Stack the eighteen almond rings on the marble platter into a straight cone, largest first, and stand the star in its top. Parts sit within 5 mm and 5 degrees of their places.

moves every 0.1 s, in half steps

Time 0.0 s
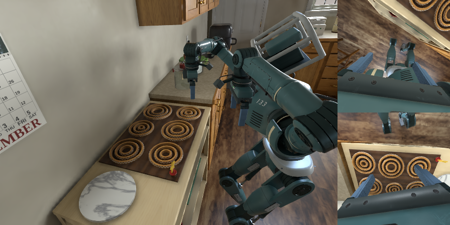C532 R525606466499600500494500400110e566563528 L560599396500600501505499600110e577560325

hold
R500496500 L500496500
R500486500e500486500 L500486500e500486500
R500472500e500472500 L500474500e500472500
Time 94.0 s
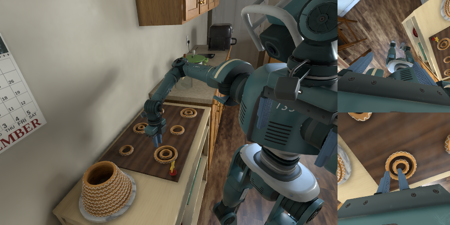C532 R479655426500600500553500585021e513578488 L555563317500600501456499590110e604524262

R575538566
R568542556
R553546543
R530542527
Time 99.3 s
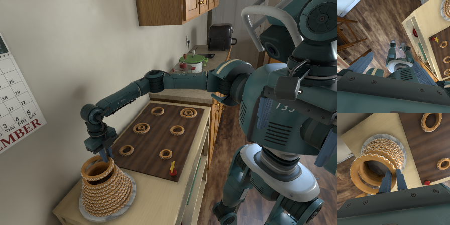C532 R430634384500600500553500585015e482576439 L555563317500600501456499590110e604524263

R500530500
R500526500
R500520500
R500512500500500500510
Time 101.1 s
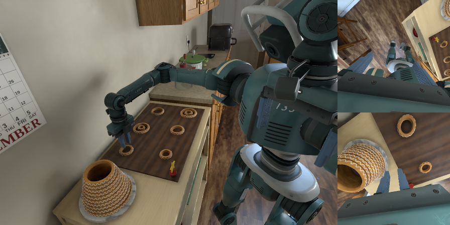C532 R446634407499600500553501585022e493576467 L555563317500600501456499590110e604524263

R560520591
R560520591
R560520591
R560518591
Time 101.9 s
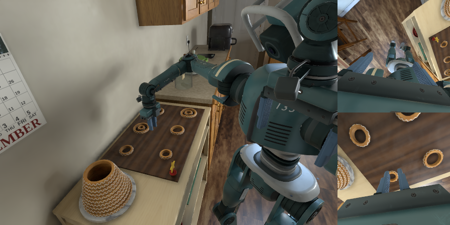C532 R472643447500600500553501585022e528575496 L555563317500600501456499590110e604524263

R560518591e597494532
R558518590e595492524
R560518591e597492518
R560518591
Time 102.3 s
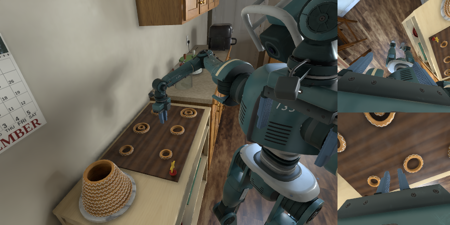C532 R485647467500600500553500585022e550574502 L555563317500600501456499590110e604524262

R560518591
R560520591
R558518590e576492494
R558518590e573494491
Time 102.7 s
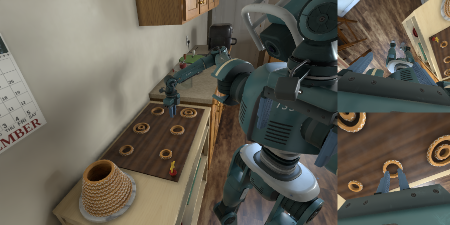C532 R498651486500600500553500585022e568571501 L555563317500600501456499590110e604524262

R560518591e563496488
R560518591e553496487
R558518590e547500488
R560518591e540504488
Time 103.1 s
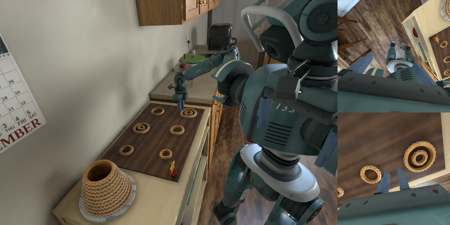C532 R512655506500600500553500585022e580570498 L555563317500600501456499590110e604524263

R560518591e532506490
R560520591e523496492
R557520588e509492496
R551528580
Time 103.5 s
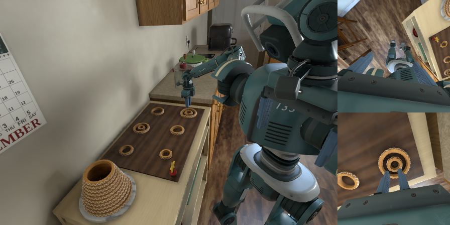C532 R525659526500600500553500585022e585570497 L555563317500600501456499590110e604524263

R541536563
R523536537
R508530515
R501518502
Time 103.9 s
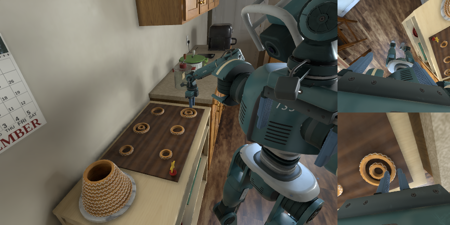C532 R531667535500600500553500585022e584574497 L555563317500600501456499590110e604524262

R498508499
hold
R500502500
hold
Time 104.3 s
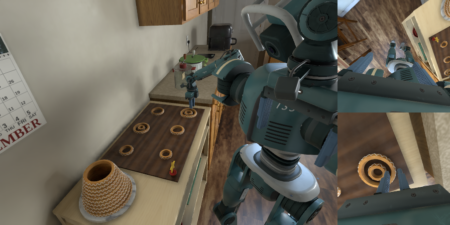C532 R531668535500600500553500585022e584575498 L555563317500600501456499590110e604524262

hold
R501510498
R499522498
R498528499
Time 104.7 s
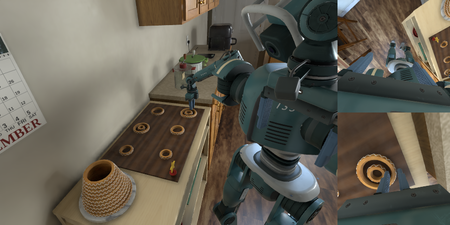C532 R530671534500600500553500585022e583576498 L555563317500600501456499590110e604524262

R500528500
R500520500
R500510500
R500504500
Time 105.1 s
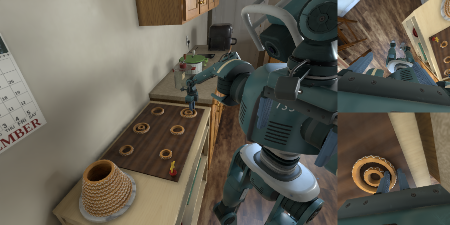C532 R530675534500600500553500585022e582578498 L555563317500600501456499590110e604524262

hold
R500502500500502500488
hold
hold
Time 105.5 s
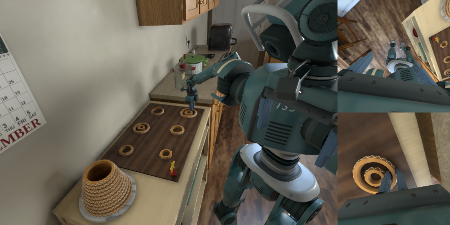C532 R530675534500600500554500584016e582578498 L555563317500600501456499590110e604524262

hold
hold
hold
R501484502
R500466500e514482495
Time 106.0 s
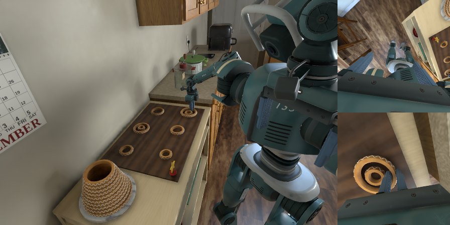C532 R530673535500600500554500584015e582578498 L555563317500600501456499590110e604524262

R490444483e518470495 Le501498498
R477430463e512454495
R460442440e494440498
R445464419e479448503
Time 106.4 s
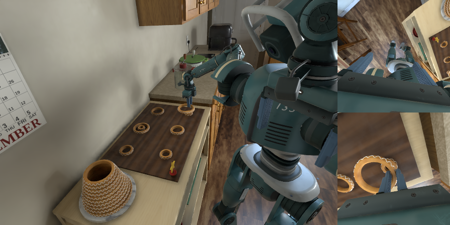C532 R524660525500600501554499584015e584568497 L555563317500600501456499590110e604524263

R440476409
R440478409
R442476410e465488507
R442476410e467494508
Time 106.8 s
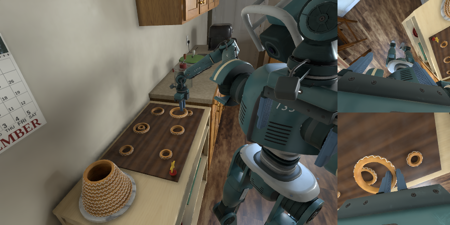C532 R511655505500600500554499584015e577562499 L555563317500600501456499590110e604524263

R439476411e458500509
R439476411e450506509
R440476409e448506509
R442476410e436512508
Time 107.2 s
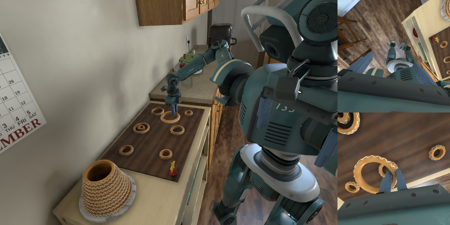C532 R498650485500600500554500584015e566563501 L555563317500600501456499590110e604524263

R441476412e432518507
R439476411e427520503
R440478409e418524497
R440476409e413526491
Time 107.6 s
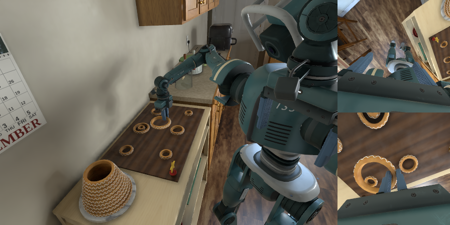C532 R485644466500600500554500584015e550567501 L555563317500600501456499590110e604524262

R442476410
R442476410
R440476409
R439476411
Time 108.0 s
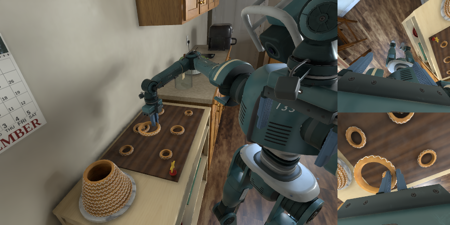C532 R472639446500600500554500584015e530573497 L555563317500600501456499590110e604524263

R439476411
R441476412
R442476410e411516439
R440476409e418510434
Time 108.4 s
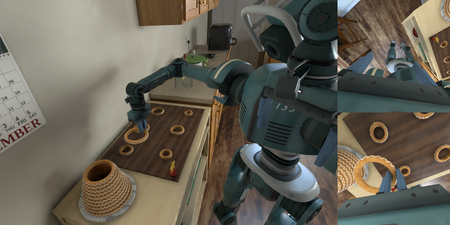C532 R459633427500600500554500584015e510578485 L555563317500600500456499590110e604524263

R440476409e422504427
R442476410e426498420
R440480409
R440484409
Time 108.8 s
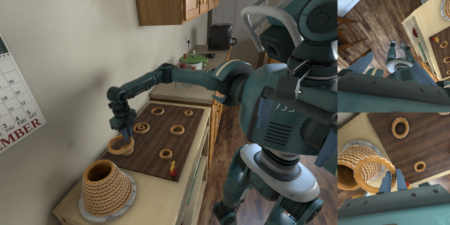C532 R446629407501600500554500584015e494578468 L555563317500600501456499590110e604524263

R440488409
R440490409
R442494414499498502500
R449500426
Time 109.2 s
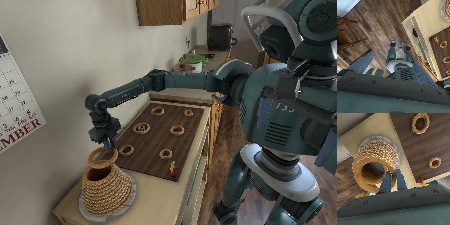C532 R433627388501600500554500584015e483578446 L555563317500600501456499590110e604524263

R467512454
R483520477
R493516494
R498508499
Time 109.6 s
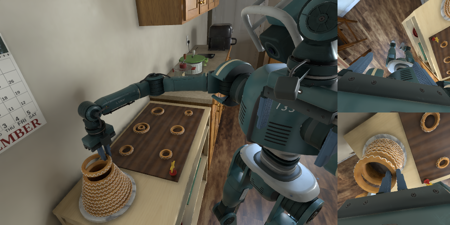C532 R430630383500600500553500585015e481579437 L555563317500600501456499590110e604524263

hold
hold
hold
R500510500
R500520500
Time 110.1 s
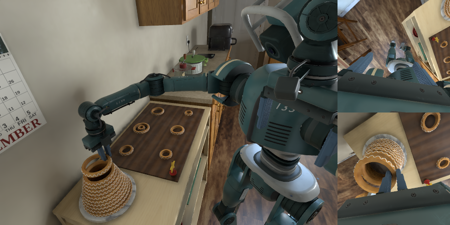C532 R430631383500600500553500584015e481579438 L555563317500600501456499590110e604524263

R500524500
R500522500
R500518500
R500510500500500500510
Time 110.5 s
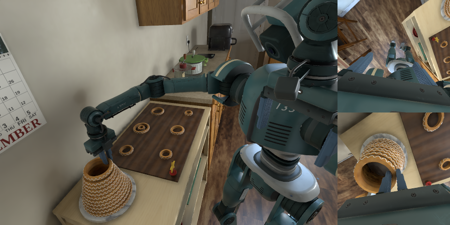C532 R430636383500600500553500584015e482581437 L555563317500600501456499590110e604524263

R500504500500500500507
hold
hold
hold
hold
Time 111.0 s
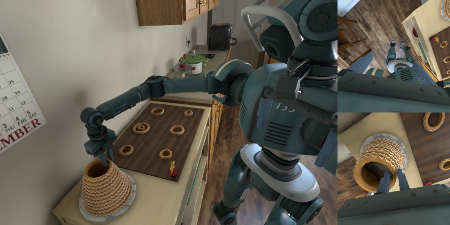C532 R430636383500600500553500585022e482582437 L555563317500600501456499590110e604524263

R500484500
R501466504
R503452526
R508454554500498500540
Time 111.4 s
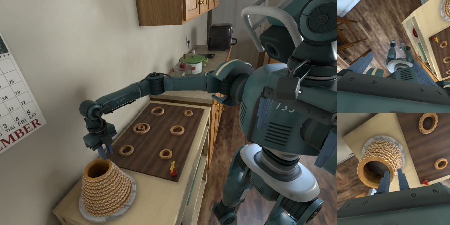C532 R430629387500600500553500585022e482579440 L555563317500600501456499590110e604524263

R511476582500496500540
R515504599500494500540
R515524606501492498540
R515532606501492498540
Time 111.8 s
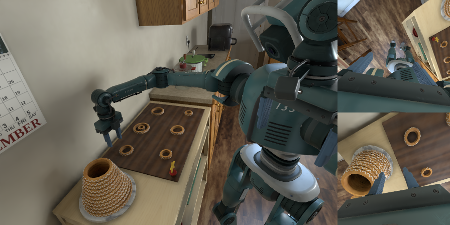C532 R433630408500600500549500587054e487579457 L555563317500600501456499590110e604524263

R516536604500490500540
R516538604500490500540
R514540603500490500540
R514540601500492500534
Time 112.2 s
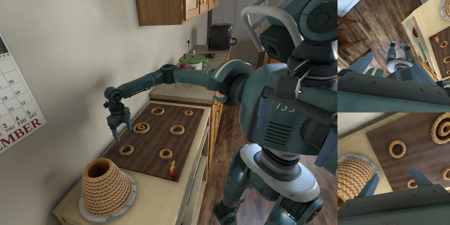C532 R436638431500600500543500590090e497581472 L555563317500600501456499590110e604524263

R514540601500492500500
R516540604500490500500
R516540604500490500500
R514540601500490500500
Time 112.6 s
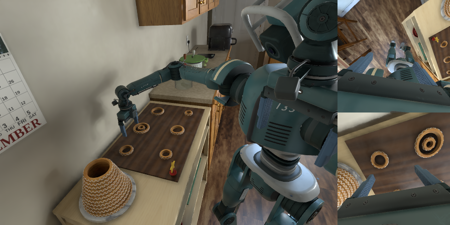C532 R440647453500600500536500593110e507581482 L555563317500600501456499590110e604524263

R514538601500492500500
R514538603502492501500
R516540604502492501500
R515542599500494500500
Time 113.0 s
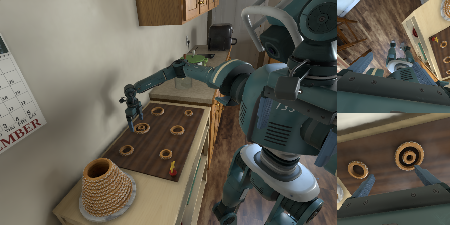C532 R443656475500600500530500595110e514580488 L555563317500600501456499590110e604524263

R512546586500496500500
R510548569
R506544539500498500500
R500534515
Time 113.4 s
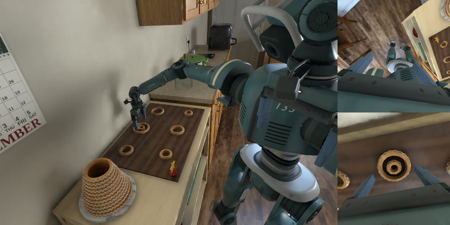C532 R445666487500600500528500596110e514581488 L555563317500600501456499590110e604524263

R499520502
R500510500
hold
hold
hold
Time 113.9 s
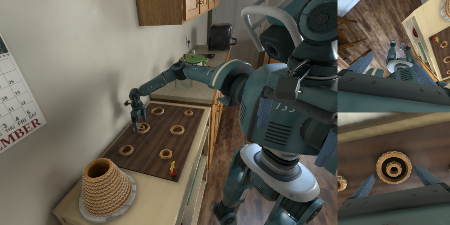C532 R445668487500600500528500596110e513582488 L555563317500600501456499590110e604524263

R502510501
R502520501
R502526501
R500524500
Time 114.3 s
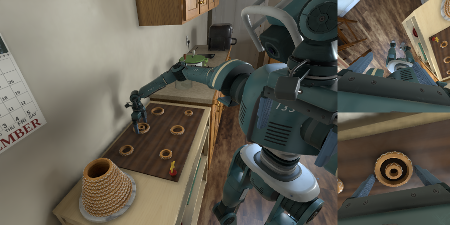C532 R445672487500600500528500596110e513583487 L555563317500600501456499590110e604524263

R500516500
R500508500
R500504500
hold
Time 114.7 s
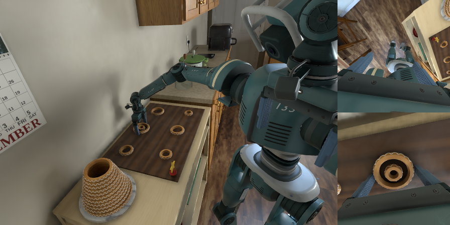C532 R445674487500600500528500596110e512584486 L555563317500600501456499590110e604524263

hold
R500500500500500500488
hold
hold
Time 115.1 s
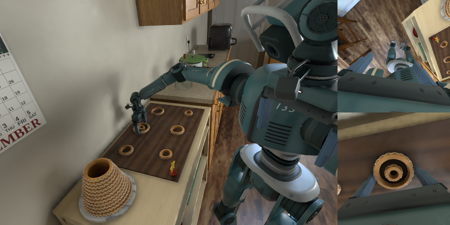C532 R445674487500600500528500596102e512584486 L555563317500600501456499590110e604524263

hold
hold
hold
R500484500
R499466496
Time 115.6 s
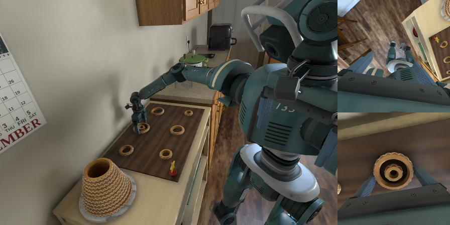C532 R445673487500600500528500596101e512584487 L555563317500600501456499590110e604524263

R494446476
R490434452
R487438426
R483450410e484488491
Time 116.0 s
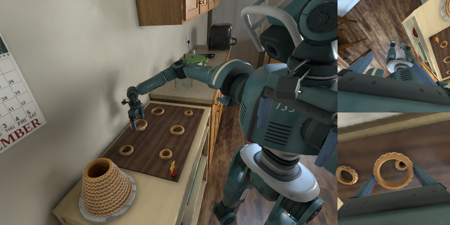C532 R443660478500600500528500596101e514581488 L555563317500600501456499590110e604524263

R481458402e474494481
R481458402
R483460402501498498500
R481456402
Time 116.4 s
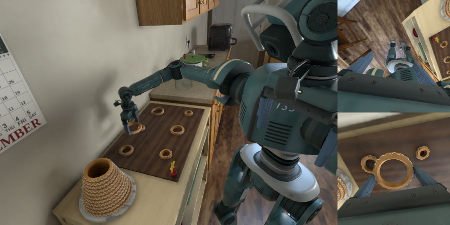C532 R439651457500600500528500596101e508580483 L555563317500600501456499590110e604524262

R481456400
R481456402
R481456402
R481456402
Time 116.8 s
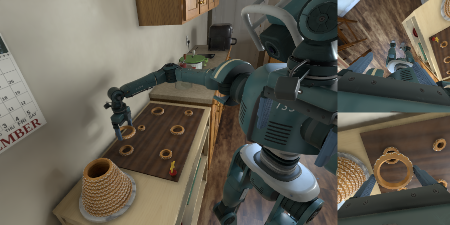C532 R435641435500600500528500596101e499581474 L555563317500600501456499590110e604524262

R483458402
R482458404
R481458402
R481462402500498500500e462482427
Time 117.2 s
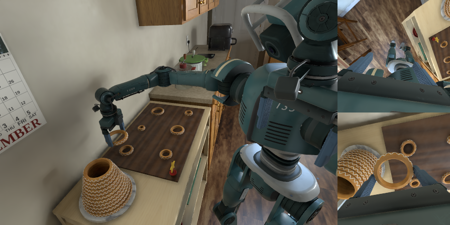C532 R431632414501600500528500596101e489580461 L555563317500600501456499590110e604524262

R480470397
R481480395
R481490393499500502500
R481494395
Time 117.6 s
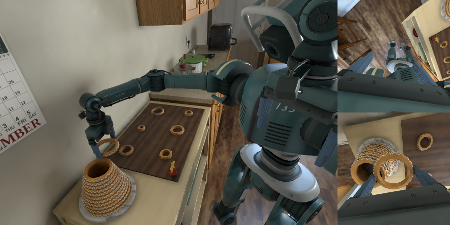C532 R427627391500600500527499596101e482577442 L555563317500600501456499590110e604524263

R480498404
R483504417
R490512444
R495518472
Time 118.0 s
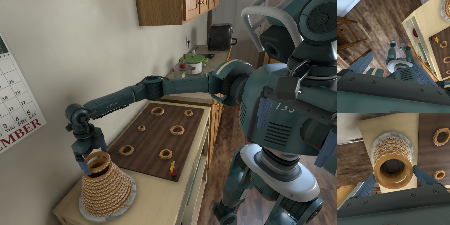C532 R423628374500600500527500596101e480577423 L555563317500600501456499590110e604524263

R498516493
R498508499
R500502500
hold
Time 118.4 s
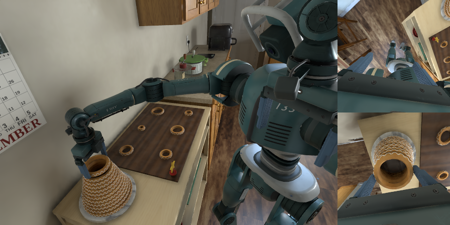C532 R423630373500600500527500596101e480578421 L555563317500600501456499590110e604524263

hold
hold
R499506502
R499512502
R500514500
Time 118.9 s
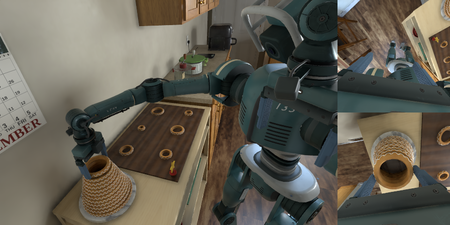C532 R423631373500600500527500596101e480578422 L555563317500600501456499590110e604524263

R500510500500498500510
hold
hold
hold
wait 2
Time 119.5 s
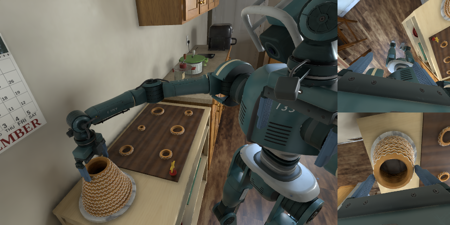C532 R423633373500600500526500597110e480579422 L555563317500600501456499590110e604524263

R500484500
R503466505
R512452524
R522450549
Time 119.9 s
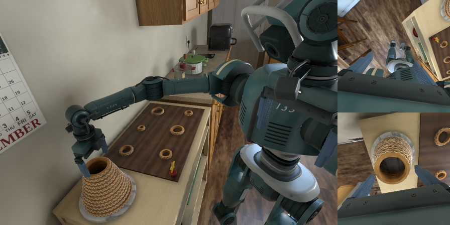C532 R424626375500600500526500597110e480576425 L555563317500600501456499590110e604524263

R533472577501498498500
R542498596501496498500
R545512603501494498500
R543514603500494500500
